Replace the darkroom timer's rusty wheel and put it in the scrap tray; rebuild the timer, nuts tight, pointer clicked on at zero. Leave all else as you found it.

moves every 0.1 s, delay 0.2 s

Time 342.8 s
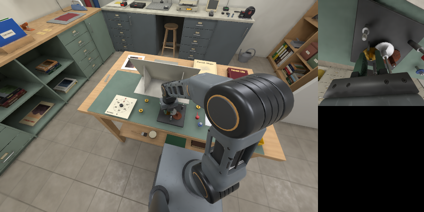C556 R515641336500600499597500523023e539537276

hold
R500500500501500500477
hold
hold
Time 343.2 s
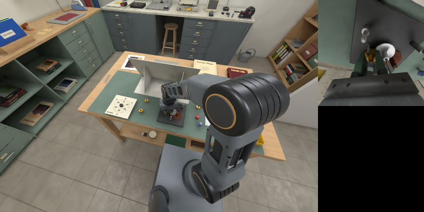C556 R515643336500600500597500523023e539538276

hold
hold
hold
hold
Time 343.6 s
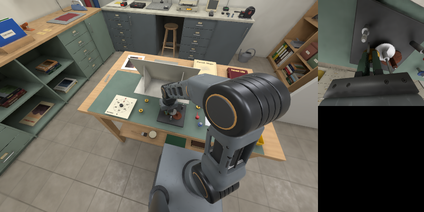C556 R515643336500600500597500523010e539537276

hold
R500490500
R500480500
R500472500
R499470500
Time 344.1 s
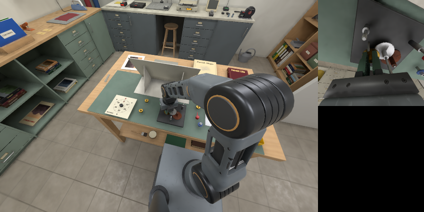C556 R515639336500600500597500523010e540536274

R496473500
R489479498
R476493495
R464506493
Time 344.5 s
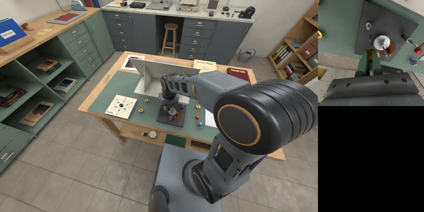C556 R513628335500600500597500523010e541535268

R458518492
R458524491
R462527492
R467526493
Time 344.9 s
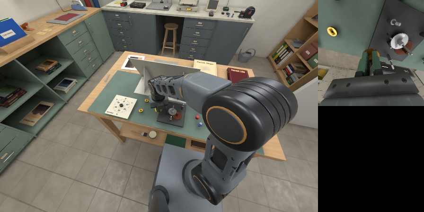C556 R496633332501600500597499523010e534537272

R478523495
R488519497
R496515499
R499511500
